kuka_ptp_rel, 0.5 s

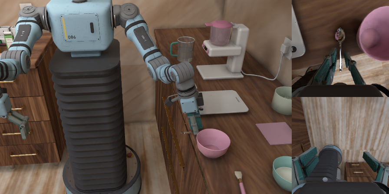R joints 70 0 45 0 -115 0, 553 -211 83, 0 0 -100, 0 -100 0, 120. L joints 49 22 68 1 -111 60, 497 431 25, 7 27 -96, 97 -24 0, 22. Torso joints 346. Camera 1243 185 640, -84 7 -53, 9 100 -1

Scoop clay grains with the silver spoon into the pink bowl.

R: PTP_REL {A1 0.00, A2 -0.10, A3 0.03, A4 -0.08, A5 -0.03, A6 0.05}
L: PTP_REL {A1 -12.57, A2 -16.13, A3 14.97, A4 -36.90, A5 8.12, A6 -1.68}
